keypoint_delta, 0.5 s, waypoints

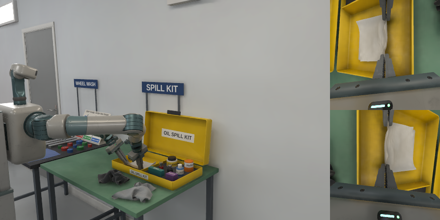R -171 668 1735, 7 90 44, 69 -36 62, 3. L -281 666 1835, 54 84 2, -50 34 -80, 4. Base. Camera 697, 0 16 99, 100 1 0

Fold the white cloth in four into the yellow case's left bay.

R499500501502499502496502496 L501500501501498502496502495 B500500500
